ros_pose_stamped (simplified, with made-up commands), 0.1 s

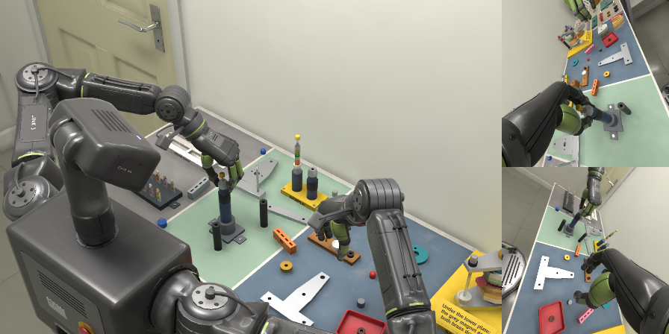R 377 -233 1003, 0 0 -100, 46 89 0, 46, tips 15 17 124, 24 77 125, 7 77 126, -10 40 66, -21 39 60. L 433 103 947, 3 0 -100, -36 93 -1, 11, tips 13 -34 123, 24 -64 126, 6 -57 125, -10 -43 56, -22 -42 50. Base. Camera -404 -712 1926, 59 51 -62, 63 -77 -3
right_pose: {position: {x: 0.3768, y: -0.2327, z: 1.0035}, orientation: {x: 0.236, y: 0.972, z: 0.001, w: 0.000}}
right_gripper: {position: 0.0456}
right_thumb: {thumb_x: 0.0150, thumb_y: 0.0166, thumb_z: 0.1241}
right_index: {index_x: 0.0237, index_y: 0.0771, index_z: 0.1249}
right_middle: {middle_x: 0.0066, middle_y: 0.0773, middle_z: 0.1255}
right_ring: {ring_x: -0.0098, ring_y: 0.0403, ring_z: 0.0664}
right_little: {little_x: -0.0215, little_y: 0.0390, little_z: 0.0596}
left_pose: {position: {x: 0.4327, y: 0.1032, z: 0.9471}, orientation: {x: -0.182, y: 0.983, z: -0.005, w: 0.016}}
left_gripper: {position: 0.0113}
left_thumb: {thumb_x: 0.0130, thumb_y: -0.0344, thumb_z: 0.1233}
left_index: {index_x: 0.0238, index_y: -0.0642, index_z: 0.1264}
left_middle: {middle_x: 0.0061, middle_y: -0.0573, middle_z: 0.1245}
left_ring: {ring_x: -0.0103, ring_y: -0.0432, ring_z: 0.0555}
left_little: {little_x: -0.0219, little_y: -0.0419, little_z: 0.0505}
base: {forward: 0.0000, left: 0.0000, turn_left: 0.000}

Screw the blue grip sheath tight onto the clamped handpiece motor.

right_pose: {position: {x: 0.3765, y: -0.2325, z: 1.0036}, orientation: {x: 0.236, y: 0.972, z: 0.000, w: 0.000}}
right_thumb: {thumb_x: 0.0151, thumb_y: 0.0167, thumb_z: 0.1241}
right_middle: {middle_x: 0.0066, middle_y: 0.0771, middle_z: 0.1255}
right_ring: {ring_x: -0.0098, ring_y: 0.0403, ring_z: 0.0665}
right_little: {little_x: -0.0214, little_y: 0.0390, little_z: 0.0601}
left_pose: {position: {x: 0.4326, y: 0.1032, z: 0.9472}, orientation: {x: -0.182, y: 0.983, z: -0.004, w: 0.016}}
left_gripper: {position: 0.0001}
left_thumb: {thumb_x: 0.0168, thumb_y: -0.0454, thumb_z: 0.1203}
left_index: {index_x: 0.0216, index_y: -0.0499, index_z: 0.1222}
left_middle: {middle_x: 0.0058, middle_y: -0.0562, middle_z: 0.1239}
left_ring: {ring_x: -0.0105, ring_y: -0.0435, ring_z: 0.0553}
left_little: {little_x: -0.0215, little_y: -0.0419, little_z: 0.0504}
base: {forward: 0.0002, left: 0.0000, turn_left: 0.000}
